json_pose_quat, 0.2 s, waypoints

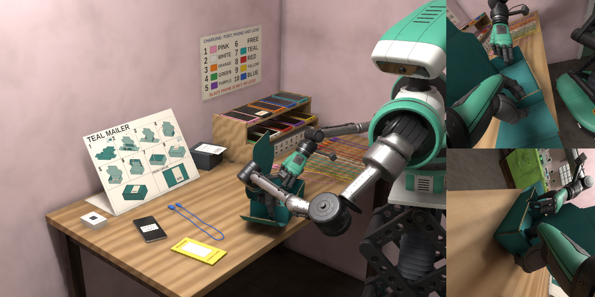R 458 -70 30, 43 4 -90, -3 100 3, 14, tips 14 33 122, 23 62 123, 6 63 123, -10 44 55, -22 42 51. L 432 134 39, -21 -5 -98, -11 99 -2, 25, tips 15 -27 124, 23 -67 125, 6 -66 125, -10 -40 63, -21 -39 59. Base. Camera -96 1638 921, 40 -84 -38, -91 -42 -2
{"right": {"position": [0.458, -0.070, 0.030], "rotation": [0.222, -0.011, 0.975, 0.019], "gripper": 0.014, "thumb": [0.014, 0.033, 0.122], "index": [0.023, 0.062, 0.123], "middle": [0.006, 0.063, 0.123], "ring": [-0.010, 0.044, 0.055], "little": [-0.022, 0.042, 0.051]}, "left": {"position": [0.432, 0.134, 0.039], "rotation": [0.106, 0.056, -0.993, 0.018], "gripper": 0.025, "thumb": [0.015, -0.027, 0.124], "index": [0.023, -0.067, 0.125], "middle": [0.006, -0.066, 0.125], "ring": [-0.010, -0.040, 0.063], "little": [-0.021, -0.039, 0.059]}, "base": [0.000, 0.000, 0.000]}

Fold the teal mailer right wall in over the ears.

{"right": {"position": [0.458, -0.072, 0.019], "rotation": [0.212, -0.011, 0.977, 0.019], "index": [0.023, 0.061, 0.123], "middle": [0.006, 0.062, 0.123], "ring": [-0.010, 0.044, 0.057], "little": [-0.022, 0.041, 0.051]}, "left": {"position": [0.435, 0.135, 0.046], "rotation": [0.109, 0.057, -0.992, 0.017], "index": [0.024, -0.067, 0.125], "middle": [0.006, -0.067, 0.125], "ring": [-0.010, -0.040, 0.067], "little": [-0.020, -0.039, 0.063]}}
